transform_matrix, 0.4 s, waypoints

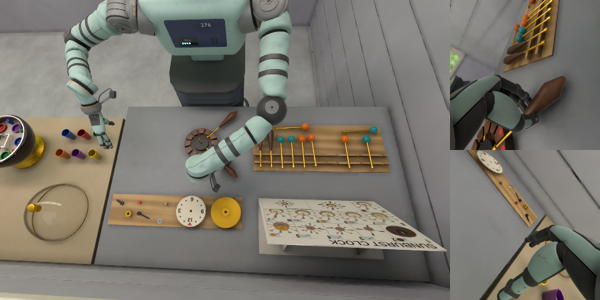R 380 -363 840, 0 -1 -100, 99 11 0, 81, tips 13 -10 103, 18 89 104, 3 90 105. L 469 81 762, -4 -5 -100, 74 -67 0, 12, tips 13 -26 104, 20 -52 105, 5 -51 104. Base. Camera 731 146 1619, -35 -7 -93, -4 100 -6
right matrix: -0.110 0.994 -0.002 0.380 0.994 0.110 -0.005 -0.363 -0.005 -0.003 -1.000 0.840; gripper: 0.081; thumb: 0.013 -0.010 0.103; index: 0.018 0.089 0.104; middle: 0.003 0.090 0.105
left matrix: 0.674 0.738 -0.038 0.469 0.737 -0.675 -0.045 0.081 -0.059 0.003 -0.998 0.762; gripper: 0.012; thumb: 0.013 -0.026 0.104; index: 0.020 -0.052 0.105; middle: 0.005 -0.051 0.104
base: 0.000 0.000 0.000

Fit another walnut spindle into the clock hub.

right matrix: -0.101 0.995 -0.004 0.380 0.995 0.101 0.001 -0.364 0.001 -0.004 -1.000 0.840
left matrix: 0.675 0.737 -0.036 0.469 0.736 -0.676 -0.041 0.081 -0.054 0.001 -0.999 0.762; gripper: 0.017; thumb: 0.012 -0.023 0.104; index: 0.020 -0.055 0.105; middle: 0.005 -0.053 0.105
